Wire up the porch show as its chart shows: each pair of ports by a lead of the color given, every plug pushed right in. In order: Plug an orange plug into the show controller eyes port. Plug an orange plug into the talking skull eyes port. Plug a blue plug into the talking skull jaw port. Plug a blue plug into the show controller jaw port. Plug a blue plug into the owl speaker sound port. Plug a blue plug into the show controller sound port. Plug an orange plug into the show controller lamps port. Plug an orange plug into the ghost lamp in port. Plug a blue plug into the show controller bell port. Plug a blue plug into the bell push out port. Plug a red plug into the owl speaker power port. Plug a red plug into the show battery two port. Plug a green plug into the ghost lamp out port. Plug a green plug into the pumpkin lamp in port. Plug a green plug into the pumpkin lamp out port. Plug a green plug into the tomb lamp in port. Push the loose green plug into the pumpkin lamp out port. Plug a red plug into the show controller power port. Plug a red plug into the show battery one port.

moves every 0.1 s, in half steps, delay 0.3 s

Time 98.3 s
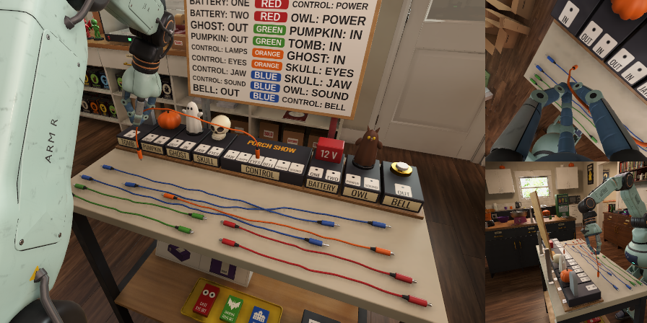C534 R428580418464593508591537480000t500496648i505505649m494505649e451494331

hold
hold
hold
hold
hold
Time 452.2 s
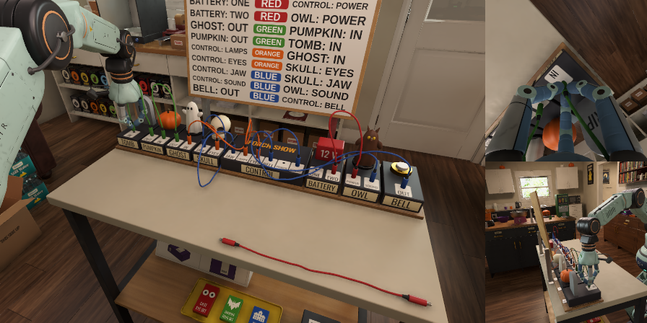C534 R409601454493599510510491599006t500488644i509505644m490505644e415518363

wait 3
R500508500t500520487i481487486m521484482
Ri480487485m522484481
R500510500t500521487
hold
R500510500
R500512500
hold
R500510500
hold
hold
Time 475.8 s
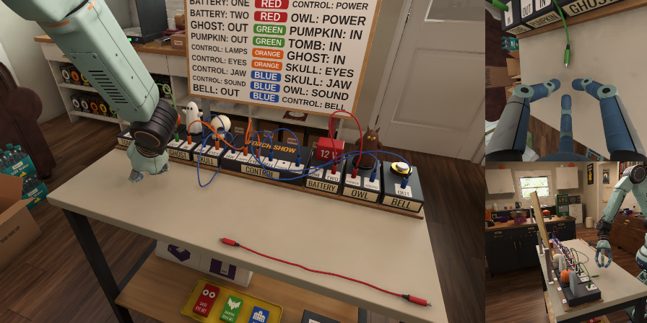C534 R433609400463579549547561436022t500481647i517510647m484510647e434486328

R496482494489554506500
R495484496490556509500
R495486496492556509500
R495486496491556511500
R495486498493556512500
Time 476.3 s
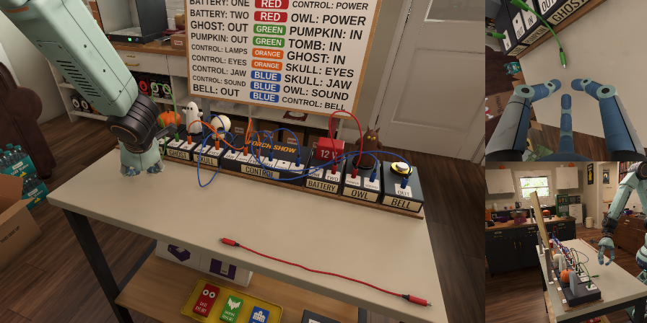C534 R433605398477582553519557420020t500482647i516509647m484509647e429481321

R496486500493558512500
R496486500494556513500
R496486505495554511500
R495488507497554512500
R495490511498554514500
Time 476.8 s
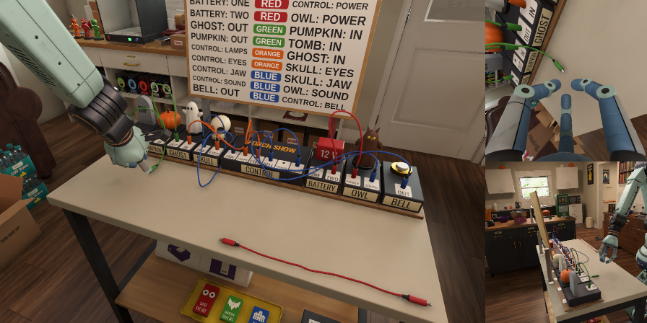C534 R432601398498584554468550420020t500482647i516509647m485509647e423478314

R496494514498556514500
R495496515496556514500
R495496515496554514500
R496498514496554514500
R498500514496556514500
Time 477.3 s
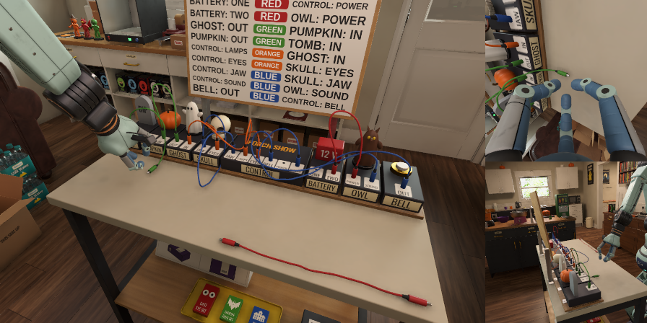C534 R432598400514587548426541447020t500482647i516509647m485509647e421477314

R497502516496558514500
R497502516497556512500
R498502514497556512500
R500502515497556512500
R500502515497556512500
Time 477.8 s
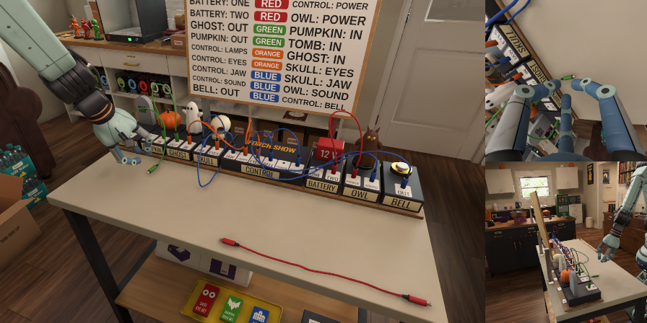C534 R431598403525591534404529493020t500482647i516509647m485509647e419480320

R499504513497556512500
R501504513497556512500
R501504513496556509500
R501506513494556508500
R502506514493556510500
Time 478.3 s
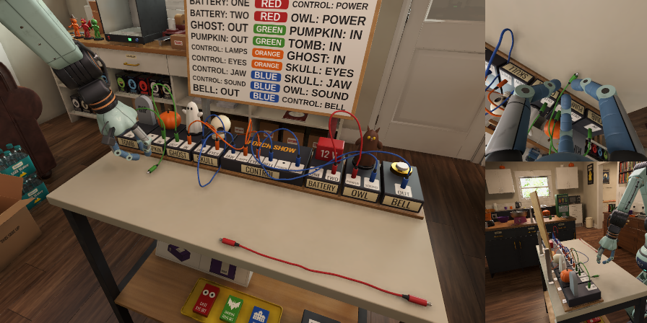C534 R431598407528594517412518544020t500482647i516509647m485509647e418484329

R503506512493558510500
R504506511493558510500
R504508511493556510500
R506508511492556509500
R503508512489554510500
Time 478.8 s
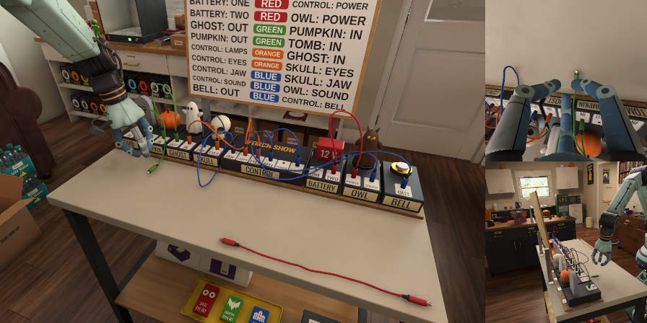C534 R431600410523597497446515583020t500482647i516509647m485509647e418491339

R503508512487556510500
R506510511487554510500
R507510510487554510500
R505510509484554511500
R507510510483554510500
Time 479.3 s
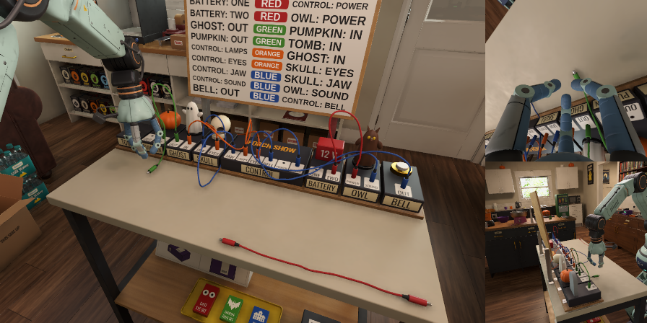C534 R432602412508598480495521598020t500482647i516509647m485509647e422500349

R508514512483548510500
R509518515485538509500
R508522521490524507500
R507524523
R506518516
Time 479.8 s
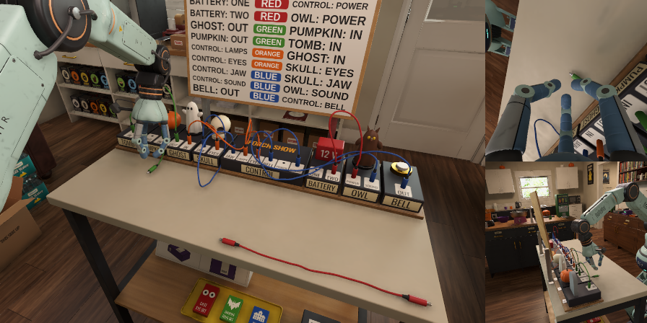C534 R433604415485593467539536585020t500482647i516509647m485509647e428511357

hold
hold
hold
hold
hold
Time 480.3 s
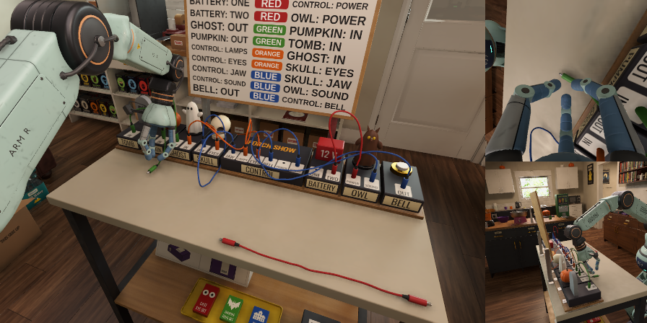C534 R434609419479591465547541578020t500482647i516509647m485509647e431520362

hold
R498502499
R497506497
R495508496
R495508496500502500500
R497508497
R497510497
